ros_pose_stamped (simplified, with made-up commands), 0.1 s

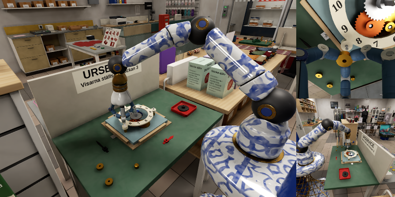R 533 244 99, -1 1 -100, -90 -45 0, 19, tips 0 -19 132, 14 8 132, -14 8 131. Base. Camera 11 580 549, 63 -60 -49, -70 -72 -2
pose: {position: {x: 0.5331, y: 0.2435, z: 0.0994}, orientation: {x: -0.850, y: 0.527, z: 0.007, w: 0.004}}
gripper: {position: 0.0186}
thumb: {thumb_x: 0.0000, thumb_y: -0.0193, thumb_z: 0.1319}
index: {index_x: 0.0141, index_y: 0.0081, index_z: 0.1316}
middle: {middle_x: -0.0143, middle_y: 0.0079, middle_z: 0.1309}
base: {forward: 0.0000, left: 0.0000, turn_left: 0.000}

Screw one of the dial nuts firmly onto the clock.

pose: {position: {x: 0.5330, y: 0.2422, z: 0.0981}, orientation: {x: -0.868, y: 0.497, z: 0.007, w: 0.004}}
gripper: {position: 0.0042}
thumb: {thumb_x: 0.0000, thumb_y: -0.0123, thumb_z: 0.1279}
index: {index_x: 0.0061, index_y: 0.0011, index_z: 0.1266}
middle: {middle_x: -0.0063, middle_y: 0.0029, middle_z: 0.1259}
base: {forward: 0.0000, left: -0.0001, turn_left: 0.000}
